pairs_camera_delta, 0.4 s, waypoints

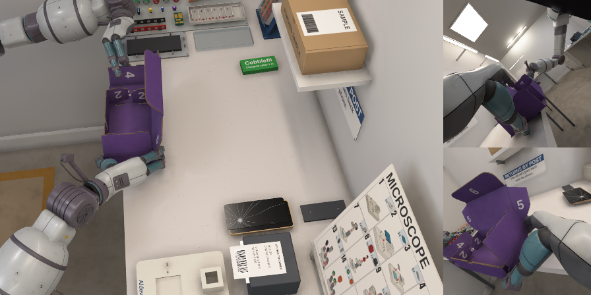R -237 23 1345, -9 -31 95, 99 -12 5, 119, tips 22 -18 148, 29 138 148, 6 128 155. L -280 -214 1478, 26 96 6, 8 -9 99, 75, tips 20 7 154, 21 -123 155, 9 -54 93. Base. Camera 1132, 0 -59 -81

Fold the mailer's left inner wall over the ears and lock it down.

R: position x=+0 y=+0 z=+1 rotation rx=-0.1 ry=-0.3 rz=+0.2 grip=-5 thumb thumb_x=-2 thumb_y=+8 thumb_z=+2 index index_x=+0 index_y=-6 index_z=+2 middle middle_x=+0 middle_y=-12 middle_z=+1 | L: position x=+1 y=+8 z=-3 rotation rx=-0.3 ry=-0.1 rz=+0.1 grip=+2 thumb thumb_x=+2 thumb_y=+3 thumb_z=-1 index index_x=+0 index_y=+0 index_z=+0 middle middle_x=+0 middle_y=+0 middle_z=+0 | base forward=+0 left=+0 turn_left=+0.0
